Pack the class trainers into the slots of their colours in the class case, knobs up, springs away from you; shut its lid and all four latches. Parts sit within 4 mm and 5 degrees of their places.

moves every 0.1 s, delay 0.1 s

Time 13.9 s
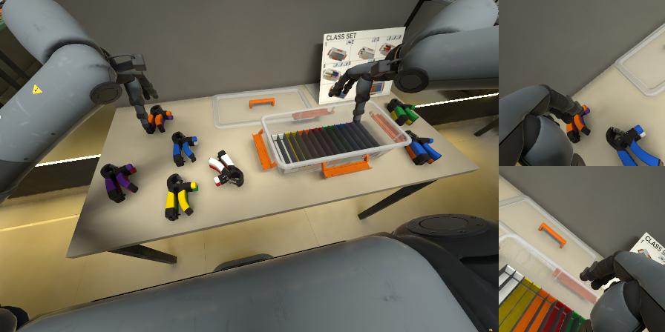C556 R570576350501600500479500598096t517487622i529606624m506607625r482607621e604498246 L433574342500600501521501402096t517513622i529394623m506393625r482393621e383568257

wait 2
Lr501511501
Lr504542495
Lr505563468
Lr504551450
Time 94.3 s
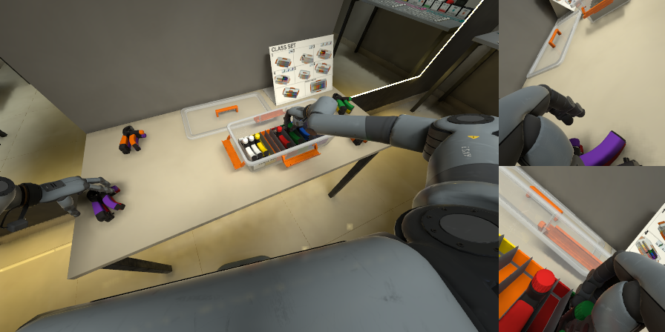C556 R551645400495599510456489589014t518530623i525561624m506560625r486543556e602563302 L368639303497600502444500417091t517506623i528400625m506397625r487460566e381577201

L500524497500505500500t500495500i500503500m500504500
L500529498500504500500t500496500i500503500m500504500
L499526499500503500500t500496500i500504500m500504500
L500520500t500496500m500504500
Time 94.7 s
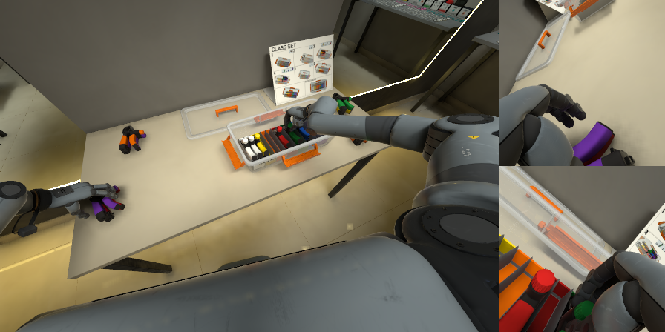C556 R551645400495599510456489589014t518530623i525561624m506560625r486543556e603563302 L367650302498600502438500421079t517499624i528405625m506402625r487460566e383583204

L500511500t500496500i500503500m500504500
L500504500t500496500i500503500m500505500
Lt500496500i500503500m500505500
Lt500496500i500503500m500505500
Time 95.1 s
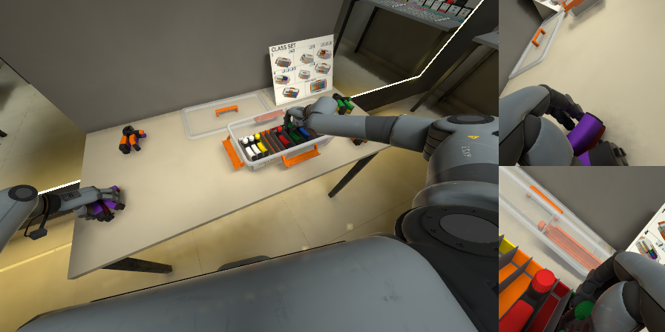C556 R551645400495599510456489589014t518530623i525561624m506560625r486543556e603563302 L367654302498600502438500422070t517495624i528408625m506408625r487460566e384584205

Lt500501500i500498500m500505500
Rt503532487 Lm500505500
Lm500505500
Li500499500m500505500
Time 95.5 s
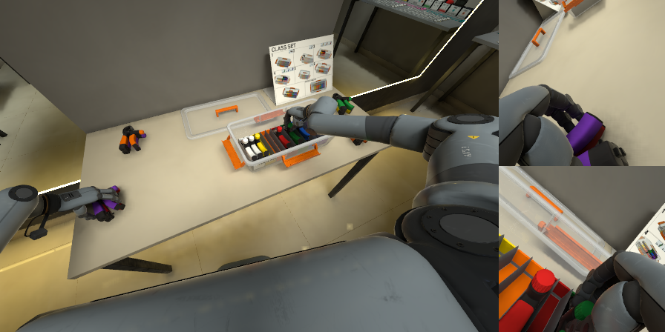C556 R551645400495599510456489589014t518530623i525561624m506560625r486543556e603563302 L367654302497600502438500422068t517495624i528407625m506414625r487460566e384584205

Li500499500m500505500
Lt500494500i500502500m500503499
Lt501479499i499509500m500508498r500500498
Lt502467496i499515501m500514497r500500497
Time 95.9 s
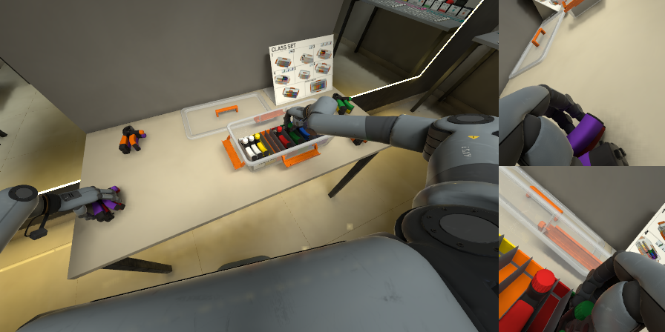C556 R551645400495599510456489589014t518530623i525561624m506560625r486543556e603563302 L367654302497600502438500422065t517495624i528408625m506417625r487460566e384584205

Lt502466495i499515500m500517496
Lt502465493i499517499m500520495r500500497
Li499517499m500521495r500500497
Lt503468493i499516499m500521495
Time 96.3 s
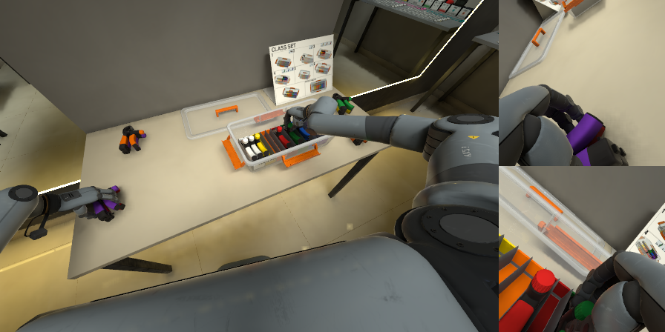C556 R551645400495599510456489589014t518530623i525561624m506560625r486543556e603563302 L367654302497600502438500422055t516488624i527413625m506418624r487460562e384584205

Lr500500497
Rt502524491i499487495m500487494
Rt500509498i500496499m500495499 L500498500
R500501499t500499500i500501500m500501500 L500495500r500499498
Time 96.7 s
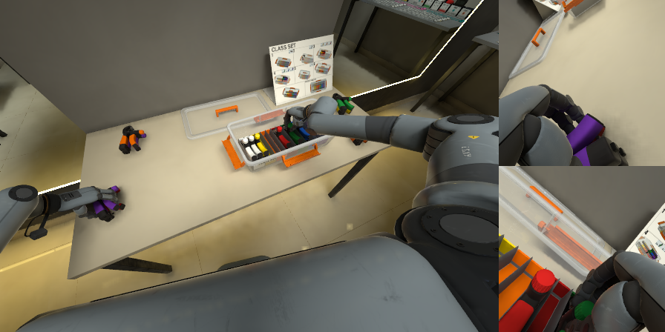C556 R551645400495599510456489589015t518529623i525561624m506560625r486543556e603563302 L367654302497600502438500422054t517487624i527414625m506419624r487460559e384584205

Rt500499500i500501500m500501500 L501486501e496491497
Rt500499500i500501500m500502500 L503477502500500499500e494487497
Rt500498500i500502500m500502500 L511470507500502497500r500499499
R501499500t500495500i501506500m500507500r500499502 L522469514499503494500
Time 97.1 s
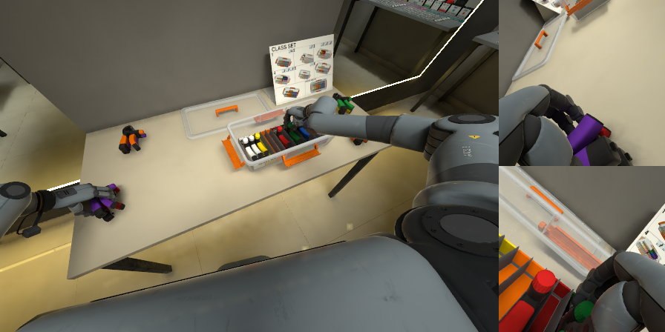C556 R551645400495599510456489589019t518527623i525564625m506563625r486543556e603563302 L369647303499600502437501422054t517487624i527414625m506419625r487459557e382579204

R502494500t500489500i501513500m500513499r500499505 L535474522498505491500
R502486499t499489500i501512500m500514499r500499505 L544480527497507488500
R501472498t499494500i501507500m500508499r500499505 L548482530497507487500
R499461497r500499505e508475496 L549483531498507486500
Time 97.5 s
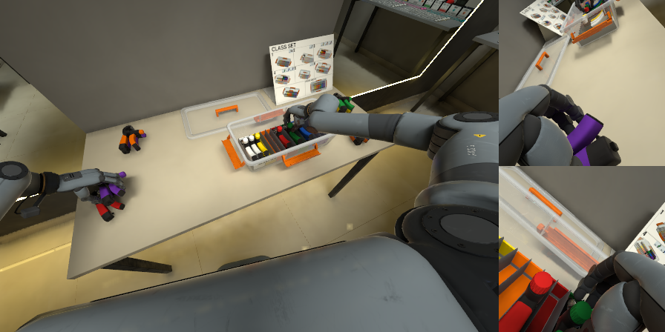C556 R551640399495599510456489589043t517517624i526576625m506577624r487542561e605559300 L385636312514599498432508428054t517487624i527414625m506419625r487458557e381582214

R492455496497503503500r500499504e505471498 L549483530498507486500
R481457495493506507500r500499503e501478501 L548483530498507487500
R466464493488510511500 L549484531498507487500
R453473490483514514500 L549484530498506486500
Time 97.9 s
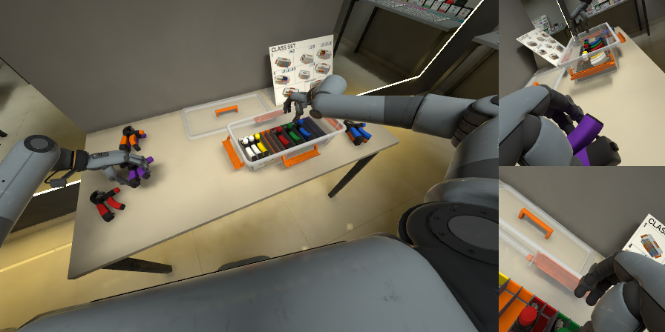C556 R545622398487599504463492593044t517516624i526577625m506578624r487540566e605550301 L408629326533594491427520435054t517487624i527414625m506419625r487458557e384588231

R446476489481515516500 L548483531498506486500
R445477488481516517500 L549484531498507487500
R447477487482516517500e485497513 L550484531498507487500
R448477487482516517500 L551484530498507487500
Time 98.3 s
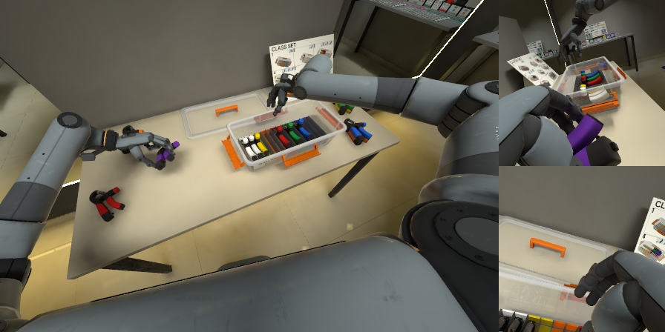C556 R521611391461591483486513598044t517516624i526577625m506578624r487540566e599549306 L430621339550585483425533442054t517487624i527414625m506419625r487458557e392592250

R449479487482516517500 L550484530498507487500
R449481487482516517500 L549484530498506487500
R452489488486513513500 L547485529498506487500
R458499488490509509500e482505511 L544486527498506488500
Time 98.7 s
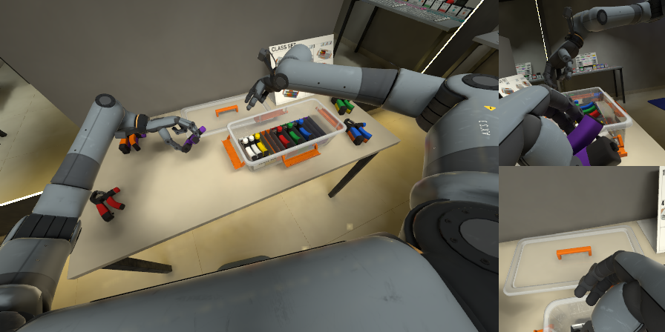C556 R497602385435571473503537593044t517516624i526577625m506578624r487540566e591551312 L452614353564572474427545448054t517488624i527414625m506419625r487458557e406592269

R470507490495504505500 L533489520499504492500
R483510493499501502500 L520494512500502495500
R492507496 L508497504
R496501498
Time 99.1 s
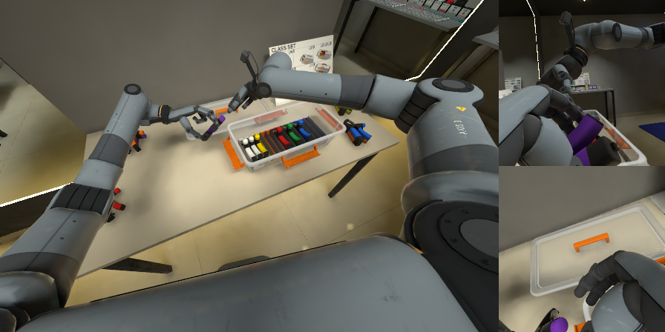C556 R485606382429565473506544590044t517516624i526577625m506578624r487540566e587554314 L465611360570564468430553452054t517488624i527414625m506419625r487458557e415589278

Lt501469493i500514499m500519495r500499500
hold
hold
hold
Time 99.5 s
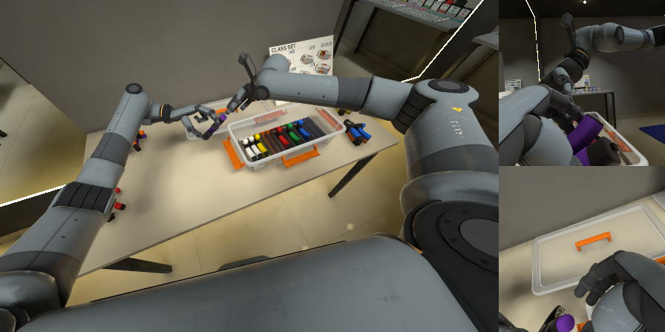C556 R484606382429565473506544590044t517516624i526577625m506578624r487540566e587554314 L465611360570564468430553452054t516488624i527414625m506419625r486457557e415589278

R502500500 L501500501
R503500500
L500499500
hold
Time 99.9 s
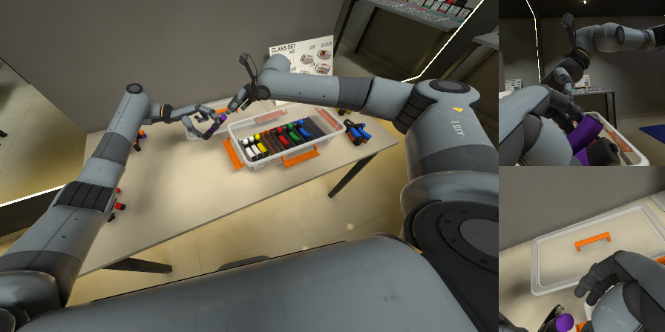C556 R485606382429565473506543590044t517516624i526577625m506578624r487540566e588554314 L465611360570564468430553452054t516488623i527414625m506419625r486457557e415589278

hold
R495505498500501499500t500502500i500498500m500498500
R490510497500503498500t500505500i500495500m500496500 Lt504468493i500513499
R485515495501503498500t500505500m500496500
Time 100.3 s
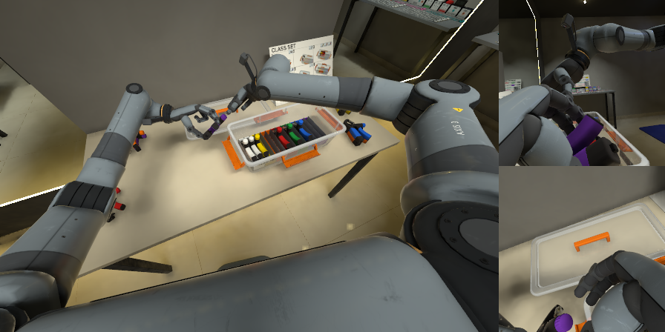C556 R484607381430566474507543590042t517517624i526576625m506576624r487540566e586555314 L465611360570564469430553452054t516488623i527414625m506419625r486457557e415589278

R482517494501502498500t500505500i500495500m500496500
R483516494t500504500i500495500m500496500
R486513495t500504500i500495500m500496500
R492508497t500504500i500495500m500496500
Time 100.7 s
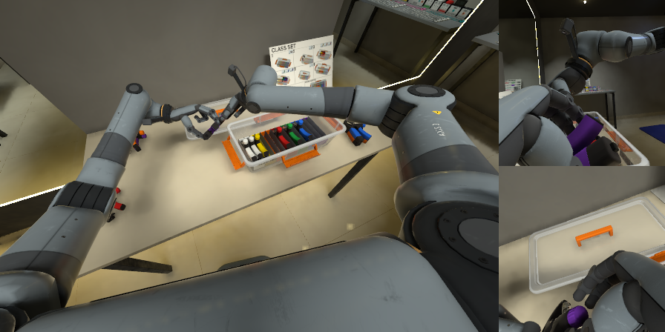C556 R477614379431568476510543590031t517523624i526569625m506571624r487540566e581559316 L465611360570564469430553452054t517488624i527414625m506420625r486457557e415589278

R497502498t500504500i500495500m500496500
R499500499t500504500i500495500m500496500
Rt500504500i500495500m500496501
Rt500505500i499495500m500496501
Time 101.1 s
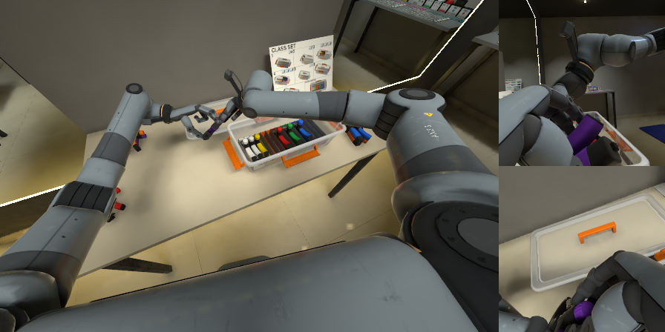C556 R475616379431568476510543590022t517526624i525563625m506566624r487540566e580560316 L465611360570564469430553451054t517488624i527414625m506420625r486457557e415589278

Rt500500499i500499500m500495500
Rm500494499
Ri500500499m500494499
Rt501508499i500494499m500498499
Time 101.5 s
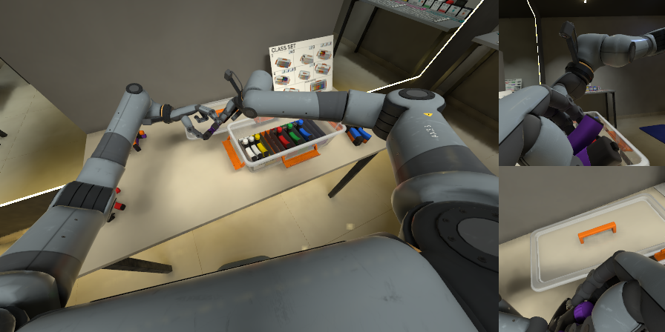C556 R475616379431568476510543590019t516526623i525563625m506561625r487540566e580560316 L465611360570564468430553451054t518488624i527415625m506420625r486457557e415589278

Rt502521495i499489497m500494497r500500498 Lt501468493i500513499m500517495
Rt503526492i499486496m500491495r500500497
Ri499487495m500490495 Li500513499
Rt503525492i499485495m500489495r500500497 Lt501468493i500513500
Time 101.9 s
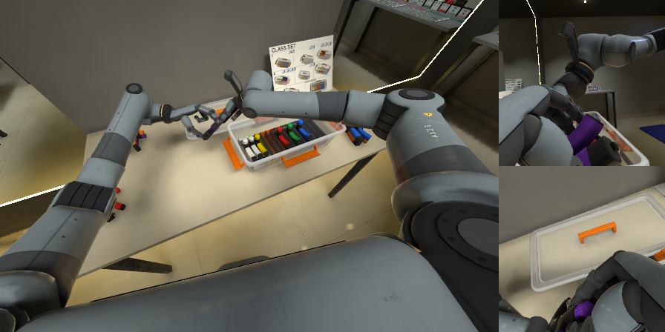C556 R475616379431568476510543590015t517529623i525561625m506560624r487540564e580560316 L465611360570564469430553451054t517488624i527415625m506420625r486457557e415589278

Rr500500497 Li500513500
Rt503526491r500500497 Li500513499
R499500499i499485494m500489495r500500497 Li500513499
Rt503527490i499484494m500488495 Lt500468493i500513499
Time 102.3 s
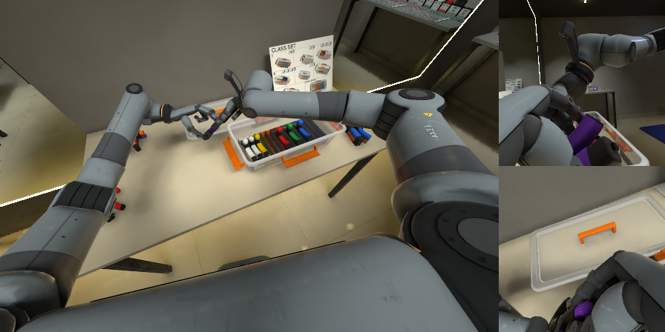C556 R475616379430568476511543590015t516529623i525561625m506560624r487540560e580560316 L465611360570564469430553451054t517488624i527415625m506420625r486457557e415589278

Rr500501497 Li500513499
Rt504530488i499482493m500486493 Li500513499
Rt505533487i498481493m500485493 Li500513499
Rr500501499 Lt500483498i500506500m500509498
R499499499 L501498500t501500500i500500501m500501500
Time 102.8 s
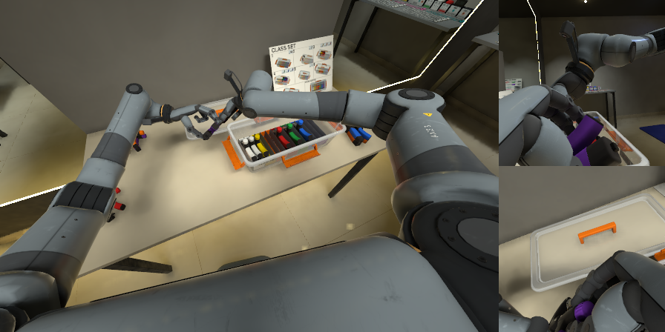C556 R475616379431568476511543590015t516529623i525561625m506560624r487541557e580560316 L465611360570564469430552451056t516490624i527414625m506420625r486457557e415589278

R499498499i498481492r500502499 L501497500t500499500i500499500m500499500
Lt501496500m500499500
R500497500 L498496500t501495500i500499500m500498500
R500497500 L495492502t501496500i500498500m500498500
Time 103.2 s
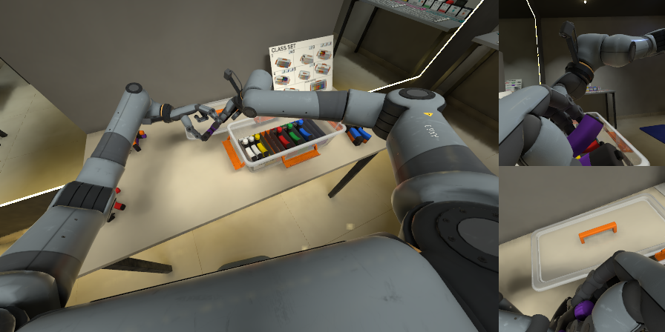C556 R475615379430568476510543590015t516530623i525561625m506561625r486543556e580560316 L465610360570564469430553452065t516496623i527412625m506417625r486457557e415589278

R502498501 L489487505t501503500i501492500m500491500r500501504
R508499503501499498500 L481483507t501509500i501487499m500486499r500501505
R519498509503496496500 L474485503500499502500t501514499i501488499m500483499r500501505
R533496516505493494500e511487497 L468493495501498505500t500512499m500487500r500501505
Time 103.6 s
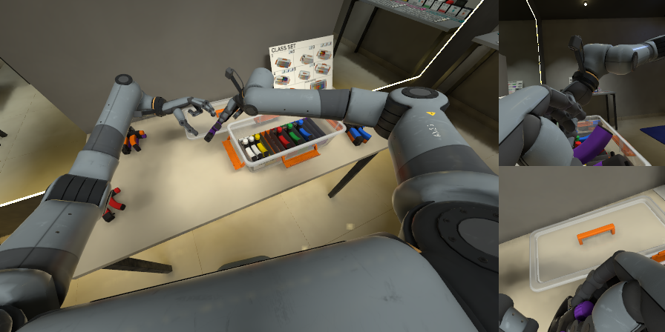C556 R479614380433570475509541591015t516529623i525561625m506560625r486543556e582558316 L457604363570565469430552451086t517504623i529399624m506403624r487458562e413584280

R544495521506491492500 L462504484502496508500t500506499i500495499r500501504
R550495523506489490500 L458514474502494511500t500502500i500498499r500501504
R552496524506489489500 L457520468502493513500i500500501r500501502
R552495525507489489500 L455521466502493513500i500502501e466508454
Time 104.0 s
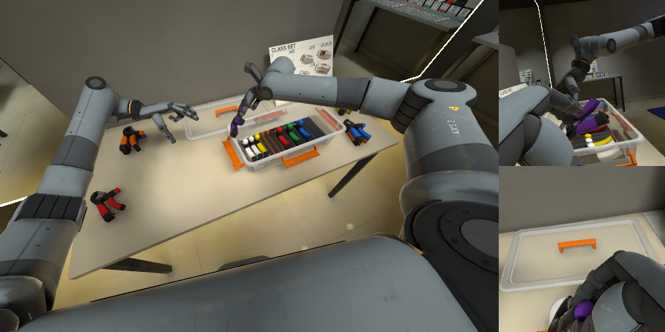C556 R501613391448581473500531595015t515529623i525561625m506560625r486543556e588553314 L439609353561576477427542447096t517511622i529395624m506396625r487459566e400589266

R552496524507488489500 L455522466502493513500
R553496524507488490500e505492498 L456522467503494513500
R553497524506489490500 L457521467503494513500
R553496524507489489500 L457522467502493513500
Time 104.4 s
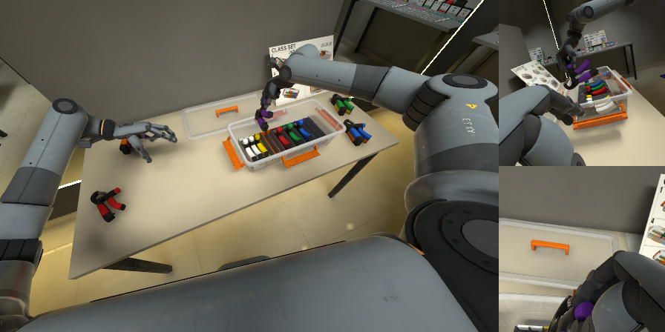C556 R525612401466590474487523597015t515529623i525561625m506560625r486543556e590551312 L419619339546588487426530440096t517511623i529397624m506396625r487460567e388589245

R552497524507489489500 L457523466502493513500
R552496525507489489500 L456522467502493513500
R552497524507489489500 L456522467502493513500
R552496524507488489500 L456522467502494513500
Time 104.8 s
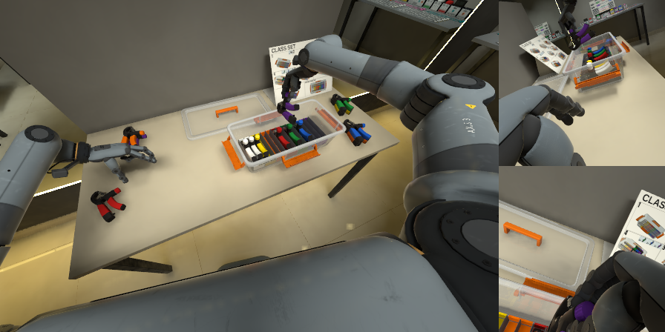C556 R549611412485597480473516595015t515529623i525561625m506560625r486543556e588552313 L399630324529596494428517432096t517511623i529397624m506396625r487460567e383587226

R551497522506489489500 L457522467502494513500
R548498520506490490500 L457523467503493514500e496488463
R540503512506492492500 L457523468503493513500
R528508501504494494500 L459521469502494512500
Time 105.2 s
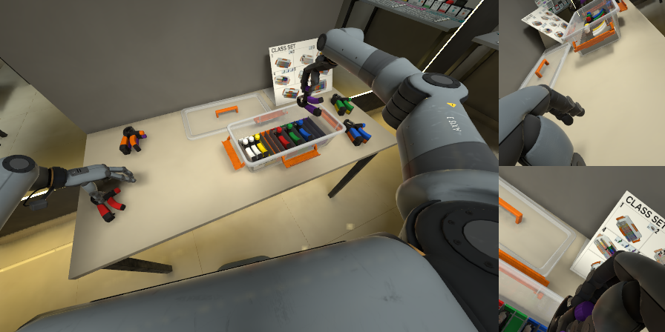C556 R570612420501599487461512591015t516529623i525561625m506560625r486543556e582553316 L379640310510600500434507426096t517511623i529397624m506396625r487460567e382582210

R519510495e510499495 L467517474501495511500
R509508494501499499500e512499494 L478511483501496508500
R504506495 L488506491501498504500
Rt507533486m500485492 L495503496
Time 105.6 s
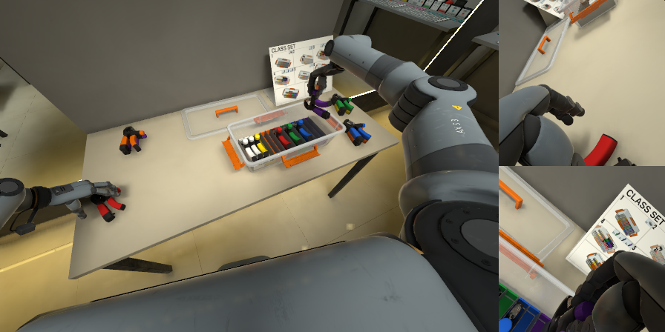C556 R575616418504599490459511590015t516529623i525561625m506560625r486543556e586554314 L368645302498600502438501422096t517511623i529397624m506396625r487460567e382581203

hold
hold
R499499499
R499499499
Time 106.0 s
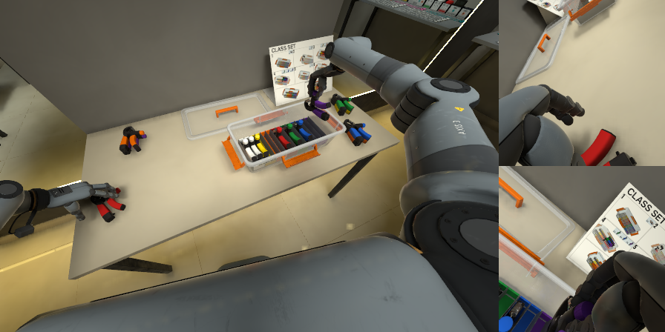C556 R575616418504599490459511590015t517529624i525561625m506560624r486543556e587554314 L368646302498600502438500422096t517511623i529397624m506396625r487460567e383581202

hold
R500502499 L500504501500498500500t500496501i500505500m500504500
R502508497 L500512503500495500500
R503515495500500501500 L500520503500494500500t500496501i500505500m500504500
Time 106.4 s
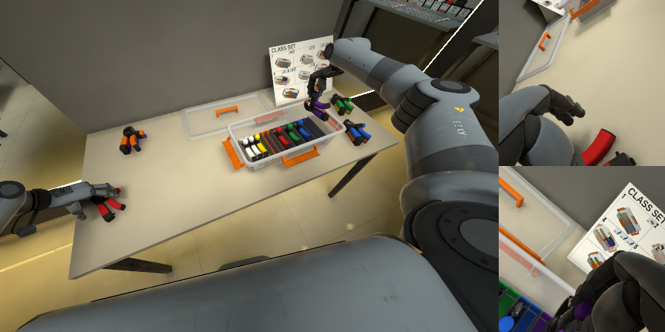C556 R575618418504599490459511590015t517529624i525561625m506560624r486543556e587554314 L368648302498600502440500420090t517508623i528401625m506399625r487460567e383582203

R503522493501500502500 L500526503500495500500t500494500i500505500m500504500
R502527493502500502500 L499527502500496501500i499505500m500505500
R502529493503500502500 L499523501i500505500m500505500
R503529493504500502500 L500515500t499496500i500505500m500505500
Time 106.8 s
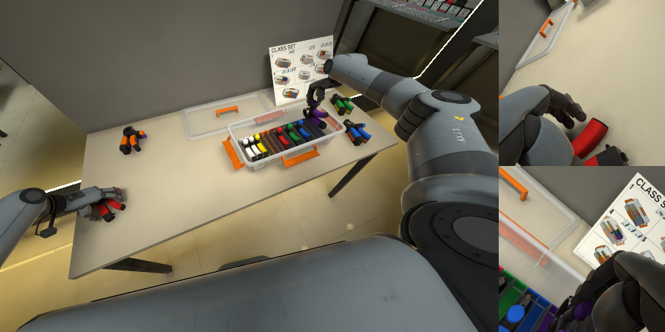C556 R576629415502600493458507591015t517529624i525561625m506560624r486543556e591560311 L367659303497600502445500416079t517502624i528407625m506405625r487460567e385587205

R503527494505500503500 L500506500t499495500i500505500m500505500
R502524494506500503500e510509492 L500502499500500500500t500495500i500505500m500505500
R501522494507499503500e510507492 L500500499t500496500i500501500m500505500
R501519493507497503500 Lt500495500i500499500m500505500
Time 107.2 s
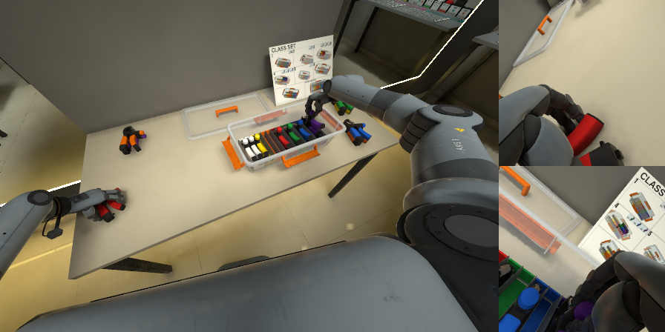C556 R577640413498600502458497591015t517529624i525561625m506560624r486543556e596564307 L367661303497600502445500416069t517497624i527411625m506411625r487460567e385588205

R502516494507495503500 Lt500501500m500505500
R501513495506496502500 Lm500505500
R500510497503498501500 Lm500505500
R500505499 Lm500505500
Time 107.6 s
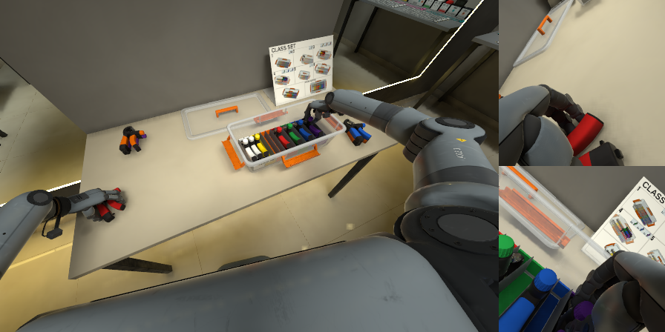C556 R578646412494599510453488588015t517529624i525561625m506560624r486543556e598568304 L367661303497600502445500416067t517497624i528410625m506417625r487460567e385588205

R498504499 Lm500505500
Rt504533486m500486493 Lt500493500i500504500m500503499
R499504500 L500500500t501478499i499510500m500508498r500500498
Lt502466496i499516499m500513496r500500497
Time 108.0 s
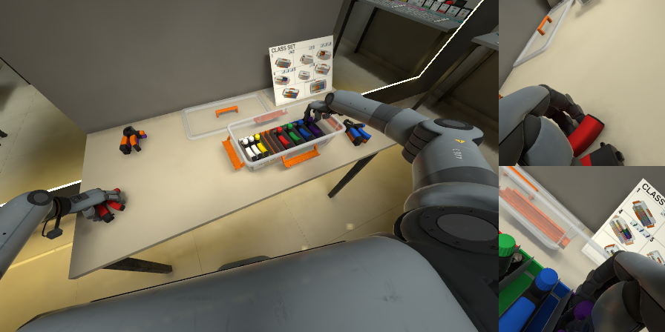C556 R578646412494599510453488588015t517529624i525561625m506560624r486543556e598568305 L367661304497600502445500416063t517496624i527412625m506419625r487460566e385588205

Lt502465496i499516500m500516496r500500497
Lt503464494i499519498m500519495r500500497
Lt503465494i499520498m500521495r500500497
Lr500500497
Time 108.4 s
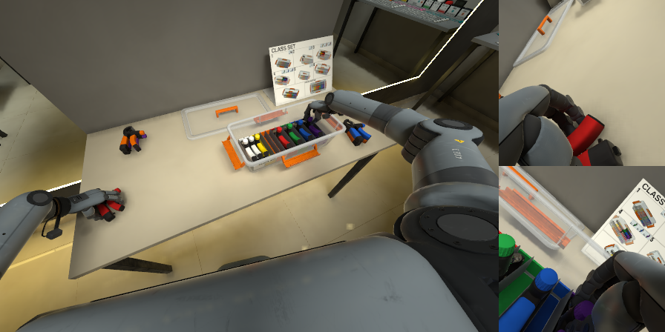C556 R578646412494599510453488588015t517529624i525561625m506560624r486543556e598568305 L367661303497600502445500416054t516490624i527417625m506421624r487460562e386588205

Lr500500497
hold
L500500501t503466493i499515498m500517495r500499497
hold
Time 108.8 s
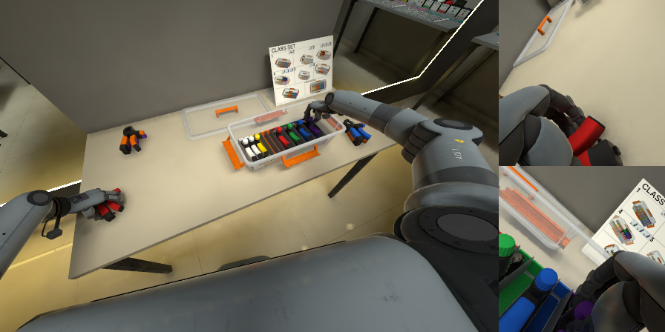C556 R578646412494599510453488588015t517529624i525561625m506560624r486543556e598568305 L367661304497600502445500416053t516491624i527418625m506423624r487459559e385588206

hold
Rt501517495i499490497m500493497 L500499501r500499499
Rt500501500i500499500m500499500 L500497501
Rt500499500i500501500m500501500 L500490501
R501503499t500499500i500502500m500502500 L501482502
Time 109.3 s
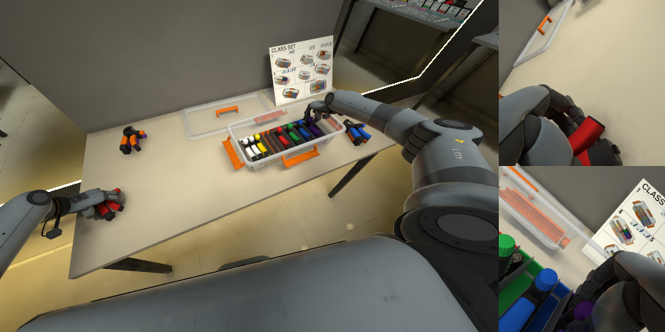C556 R578646412494599510453488588017t517527624i525562625m506560624r486543556e598568305 L367660303497600502445500416053t516490624i527418625m506422625r487458557e385587205

Rt500499500i500502500m500502500 L503472503
R500502499t500498500i500503500m500503500 L506464504500501499500
R500498498t500492500i501509500m500509500r500498504 L515464508499502496500e493486501
R501491498t500486499i501513499m500516499r500497506 L526470514499504494500e494490507
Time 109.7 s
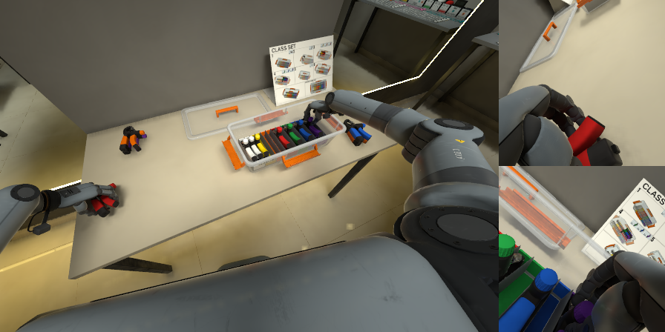C556 R578646411494599510453489588022t517526624i525565625m506564624r486543556e598568304 L369647305499600502444501417053t516490624i527418625m506422625r487458557e383581204

R502478498t500490499m500512500r500497507 L536477519499505492500
R501466497t500496500r500499506 L543483522498506491500
R496459495498501502500r500500504 L545485523498506491500
R487458494496502505500 L546485523499506490500
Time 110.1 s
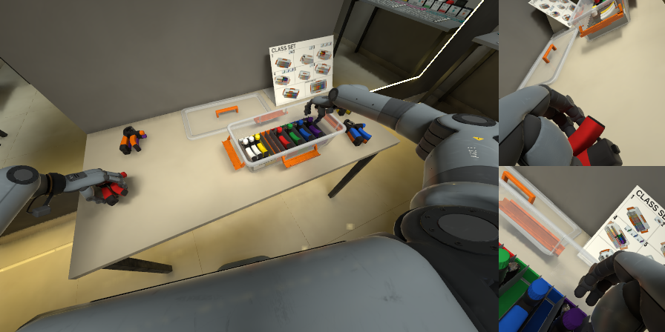C556 R578635410494599510453489588045t517515623i526577624m506577624r487540565e604560301 L386638313511599498438505422053t516490624i527418625m506422625r487458557e382583211

R471467490492505508500t500501500r500500501e505480499 L546485523499506490500
R457478485487508512500r500500501e501483500 L545486524499506490500
R449484482485509514500 L545486524498506490500
R446486482485510515500 L545486523498506490500
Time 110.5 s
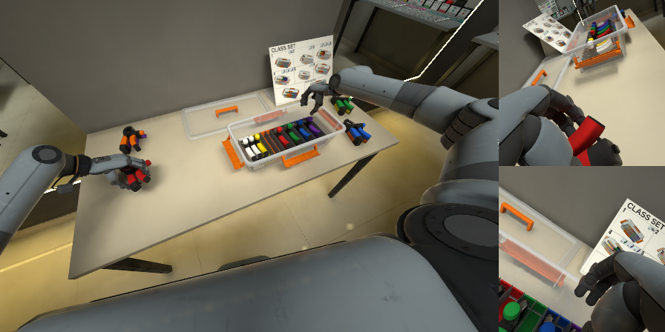C556 R563622405480598497463496593045t517516623i526577624m506577624r487540566e605553301 L407631323525597494432513427053t516490624i527418625m506422625r487458557e383587224

R447488481484510515500 L546485523499506490500
R449487480484510515500 L546485524499506490500
R448487480485510515500e495497505 L546485524499506491500
R447488481485510515500e493497507 L546486523499506491500
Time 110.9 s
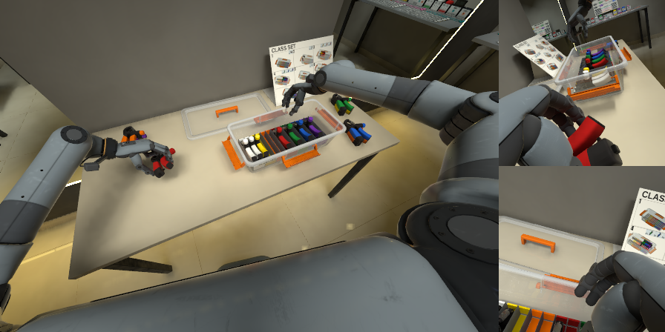C556 R538616396457588480477511597045t517516623i526577624m506577624r487540566e603552303 L428625334539591488428522434053t516490624i527418625m506422625r487458557e388592239

R446488481485510516500e492499508 L546486523499506490500
R447489480485510515500 L546486523499506490500e518505536
R447487480485510515500 L546485524498506490500
R448489480485509515500 L546486524499506490500
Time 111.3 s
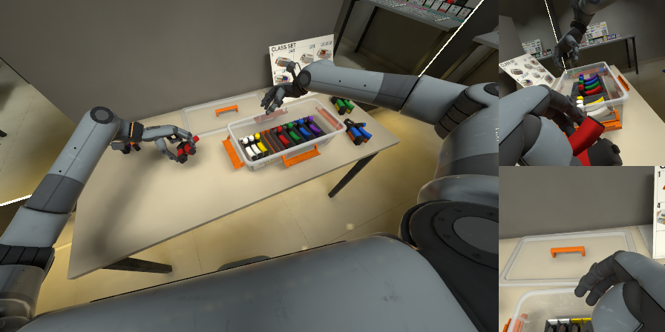C556 R513609387435569470488529595045t517516623i526577624m506577624r487540566e600551306 L449618344550584481426531440053t516490624i527418625m506422625r487458557e396594255

R453497481488508512500 L544488522499506491500
R458504483492506508500 L539488520499505492500
R469507487496503505500 L529491514499503494500
R482508492 L517494508500502496500
